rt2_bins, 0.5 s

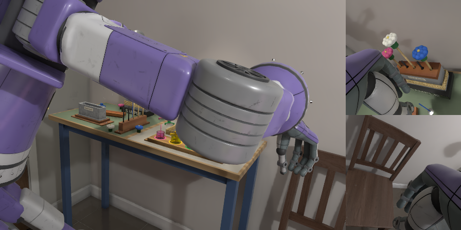R 580 -224 136, 0 0 -100, 99 10 0, 16, tips 15 32 124, 21 62 125, 4 62 125, -13 63 122. L 387 624 199, 0 -1 -100, -11 -99 1, 16, tips 15 -31 124, 21 -62 126, 4 -63 126, -13 -64 122. Base. Camera 101 -684 418, 34 90 -27, 94 -33 7

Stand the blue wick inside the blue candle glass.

0 128 128 128 128 128 128 213 128 128 128 128 128 128 128 128 128 128 128 128 120 148 74 130 129 145 212 128 128 128 128 128 128 128 128 128 128 128 128 128 128 128
